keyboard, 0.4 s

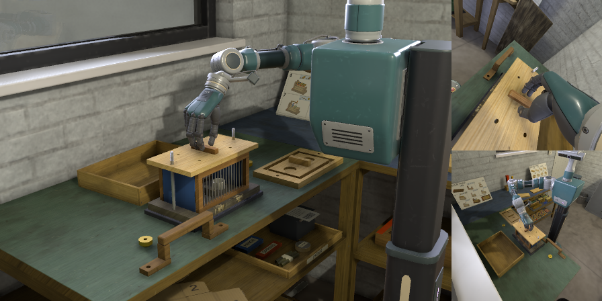R -58 458 1380, -3 100 -3, -62 -4 -79, 31, tips 15 23 124, 24 70 125, 7 70 125, -10 40 66, -22 39 60. Base. Camera 1486, 0 33 94, 100 1 0

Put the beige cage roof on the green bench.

> f1 x21 thumb 1 15 -3 index -2 -9 -2 middle -1 -7 -3 ring 0 0 -2 little 0 0 -2
